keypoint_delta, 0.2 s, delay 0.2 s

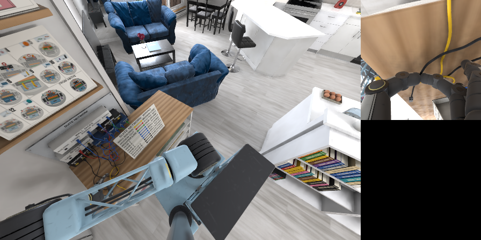R -537 1052 64, 16 92 37, -66 -18 73, 0, tips 0 -12 159, 30 96 176, 0 7 162, -30 95 176. Base. Camera 1899, 0 84 54, 100 0 0

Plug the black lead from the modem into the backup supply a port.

R500500500525507472475493528t500480500i500527482m500522498r500528482 B500500500
